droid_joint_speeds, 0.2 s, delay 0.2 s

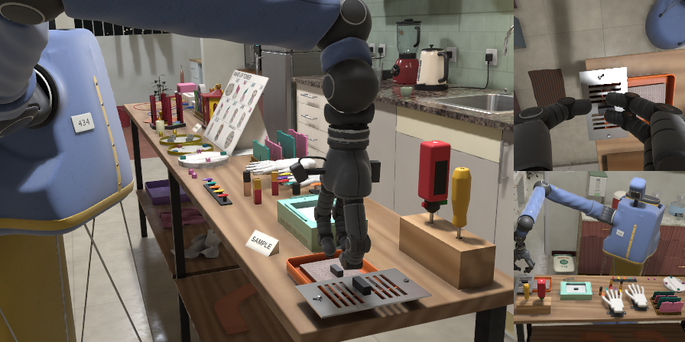R joints 123 42 -130 83 -79 26 10, 843 -451 945, -4 -1 -100, -42 91 1, 19, tips 0 -23 159, 15 19 160, -15 19 160. Torso joints 553. Base. Camera 950 -1260 1300, -27 93 -25, 96 27 -4

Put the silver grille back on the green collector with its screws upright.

[-0.03, 0.08, 0.11, 0.05, -0.07, -0.12, 0.72, 0.89, 0.000, 0.005, -0.002, 0.000, 0.000, 0.000, 0.000, 0.000, 0.000, -0.001, 0.000, 0.000, 0.00]
